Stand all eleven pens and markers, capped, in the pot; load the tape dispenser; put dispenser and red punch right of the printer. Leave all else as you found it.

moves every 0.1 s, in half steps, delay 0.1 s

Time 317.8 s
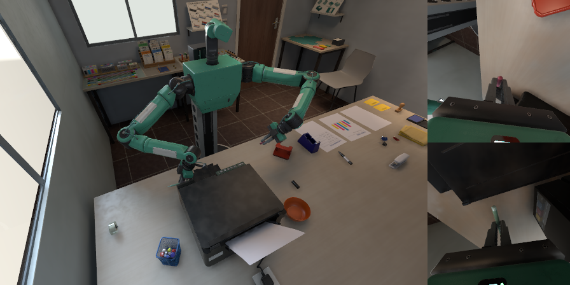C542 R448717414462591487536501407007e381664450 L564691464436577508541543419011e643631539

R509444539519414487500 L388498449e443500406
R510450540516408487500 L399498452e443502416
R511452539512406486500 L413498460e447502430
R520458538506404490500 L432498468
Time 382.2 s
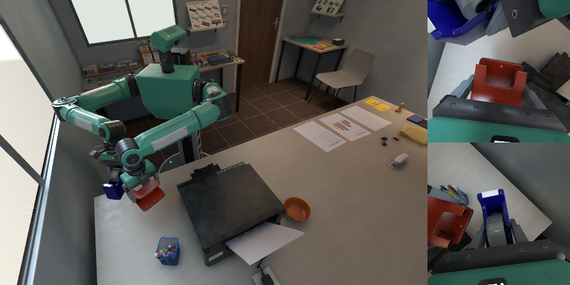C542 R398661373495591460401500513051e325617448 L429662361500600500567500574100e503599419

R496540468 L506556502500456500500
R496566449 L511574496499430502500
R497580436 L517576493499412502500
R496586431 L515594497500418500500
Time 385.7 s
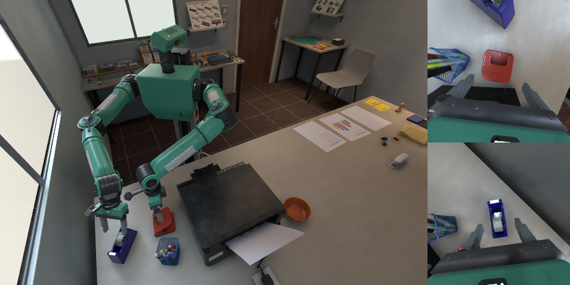C542 R394695338494591460401500513071e349638438 L437691363500600499469501595110e507609417

R457420577 L549426550501498498500
R461430572 L557466557e563470528
R470448553 L552500547e551488520
R480464536 L538518533e533504510
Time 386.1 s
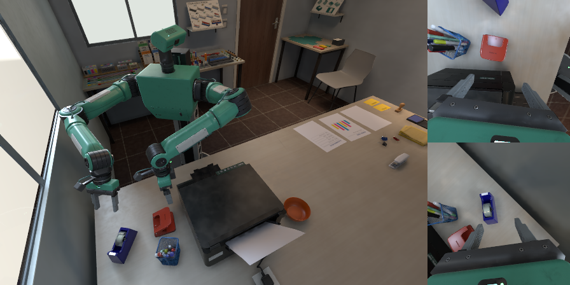C542 R386678353494591459401500513071e328628445 L448678374500600499469501595110e521598424

R489482519 L517516517
L505504507
hold
hold
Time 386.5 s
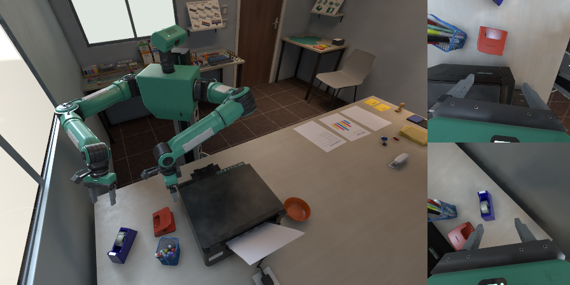C542 R384675356494591460401500513071e323625447 L451681377500600500469500595110e526598426

hold
hold
hold
hold
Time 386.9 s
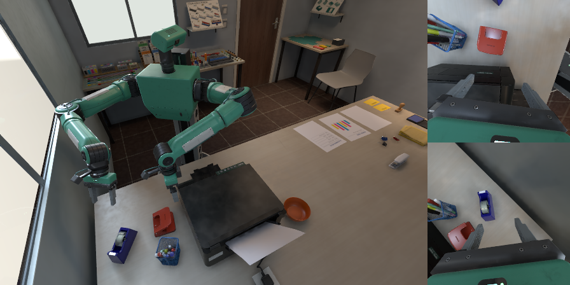C542 R384675356494591460401500513071e324625447 L451681377500600500469500595110e526598426

hold
hold
hold
hold
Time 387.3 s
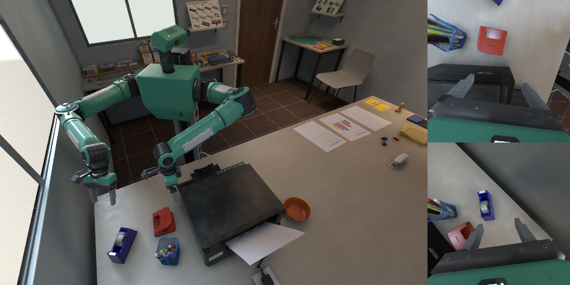C542 R384675356494591460401500513071e324625447 L451681377500600500469500595110e526598426

done
